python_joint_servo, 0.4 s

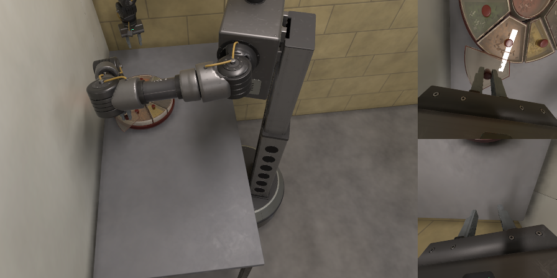R joints 89 19 -125 61 -57 15 14, 630 -270 126, 0 0 -100, 84 55 0, 44. L joints 84 21 -110 90 -68 -6 -94, 523 171 122, 1 0 -100, -95 -30 -1, 16. Torso joints 914. Base. Camera 7 934 1257, 11 -53 -84, -98 -19 0
right.servo_j([1.546, 0.328, -2.180, 1.071, -1.003, 0.254, 0.249])
right.gripper.move(0.044)
left.servo_j([1.460, 0.360, -1.919, 1.565, -1.183, -0.108, -1.634])
left.gripper.move(0.016)
torso.move(0.914)
base.move(0.000, 0.000, 0.000)

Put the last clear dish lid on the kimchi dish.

right.servo_j([1.546, 0.329, -2.180, 1.073, -1.003, 0.253, 0.249])
left.servo_j([1.475, 0.022, -1.990, 1.115, -1.148, 0.082, -2.071])
left.gripper.move(0.000)
